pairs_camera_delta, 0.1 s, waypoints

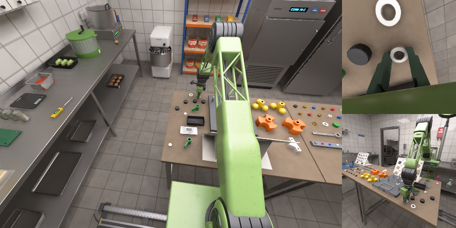R 247 -154 1261, 0 64 77, 28 -74 62, 32. Base. Camera 872, 0 -64 -77

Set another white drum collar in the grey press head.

position x=+9 y=-18 z=-30 rotation rx=-0.1 ry=-0.4 rz=-0.4 grip=-32 | base forward=+0 left=+0 turn_left=+0.0
